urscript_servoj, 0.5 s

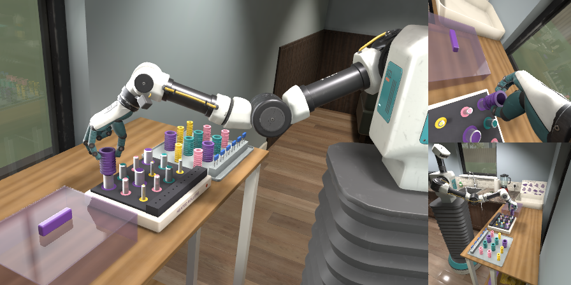R joints 56 -11 52 1 -71 -16, 695 -89 150, 1 -2 -100, 93 38 0, 34, tips 15 21 124, 23 69 125, 6 71 125, -10 43 56, -22 42 50. Torso joints 459. Base. Camera 352 794 601, 7 -91 -40, -99 -11 7
servoj([0.9692, -0.1971, 0.9035, 0.0247, -1.2472, -0.2716])
rq_move(165)
set_thumb([0.015, 0.021, 0.124])
set_index([0.023, 0.069, 0.125])
set_middle([0.006, 0.071, 0.125])
set_ring([-0.010, 0.043, 0.056])
set_little([-0.022, 0.042, 0.050])
set_torso([0.459])
set_base([0.000, 0.000, 0.0000])

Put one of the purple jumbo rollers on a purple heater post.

servoj([0.9318, -0.1978, 0.8332, 0.0148, -1.1352, -0.2832])
rq_move(203)
set_thumb([0.014, 0.032, 0.122])
set_index([0.023, 0.065, 0.124])
set_middle([0.006, 0.065, 0.123])
set_ring([-0.011, 0.043, 0.056])
set_little([-0.021, 0.041, 0.051])
set_base([0.000, 0.000, 0.0001])
